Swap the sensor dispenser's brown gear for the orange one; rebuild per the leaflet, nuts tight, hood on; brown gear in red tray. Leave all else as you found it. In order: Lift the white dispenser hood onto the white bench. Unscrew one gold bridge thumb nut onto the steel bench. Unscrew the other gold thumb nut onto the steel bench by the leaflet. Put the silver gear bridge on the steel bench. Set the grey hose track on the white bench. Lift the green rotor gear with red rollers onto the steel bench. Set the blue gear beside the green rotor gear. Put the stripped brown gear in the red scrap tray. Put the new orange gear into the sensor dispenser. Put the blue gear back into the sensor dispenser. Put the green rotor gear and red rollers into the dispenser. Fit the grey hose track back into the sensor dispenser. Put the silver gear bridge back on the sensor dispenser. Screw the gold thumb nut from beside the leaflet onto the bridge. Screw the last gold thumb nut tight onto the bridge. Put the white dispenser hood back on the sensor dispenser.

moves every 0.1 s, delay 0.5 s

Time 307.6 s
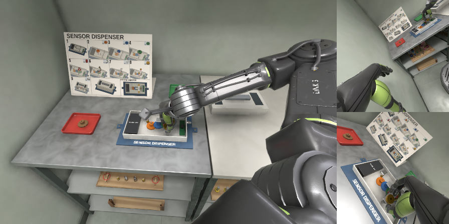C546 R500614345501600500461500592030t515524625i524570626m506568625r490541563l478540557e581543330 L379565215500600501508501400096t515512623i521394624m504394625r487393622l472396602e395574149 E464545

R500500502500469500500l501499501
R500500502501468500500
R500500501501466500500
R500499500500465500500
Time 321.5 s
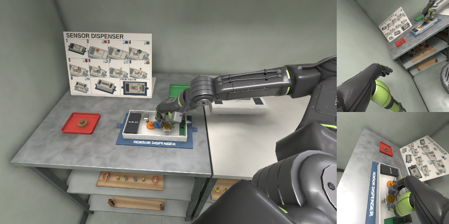C546 R500614345500600500422500562019t513530624i524564625m506564625r490542556l478541550e593548322 L379564215500600501508501400096t515512623i521394624m504394625r487393622l472396602e394573148 E464545

R500500500499553498500
R500500500499552498500e450502514 Le500499500
R500501500499551499500e455490509 Le500499500
R501500500499542499500e465483505
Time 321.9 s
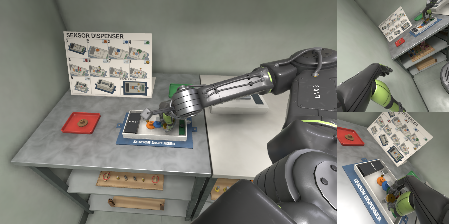C546 R500614345499600500477500597019t513530624i524564625m506564625r490543556l478541550e580547331 L379564215500600501508501400096t515512623i521394624m504394625r487393622l472396602e394573148 E464545

R501500500499530499500t504513497e476484502
R501500500499516499500
R501500500499506499500
hold
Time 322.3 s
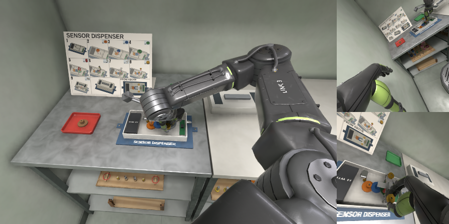C546 R500614345499600500552500585019t513530624i524564625m506564625r490543556l478541550e559548339 L379564215500600501508501400096t515512623i521394624m504394625r487393622l472396602e395573148 E464545

hold
R501500500499497499500t503509498i499496499m500495499
R501500500499491499500t501503500i500499500m500498500
R501500500499475499500t500499500i500501500m500501500e511494498
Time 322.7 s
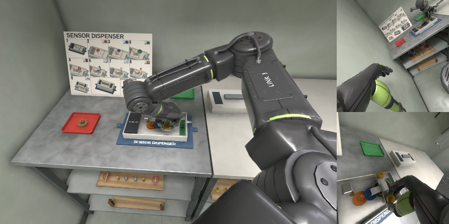C546 R500614345499600501584500553019t514531624i524564625m506565625r490543556l478541550e549543340 L379564215500600501508501400096t515512623i521394624m504394625r487393622l472396602e395573148 E464545

R501500500500458499500t499497500i500503500m500503500
R502500500500450499500t499496500i500505500m500505500
R502499500500449500500i500503500e542496489
R502499501501449500500m500501500
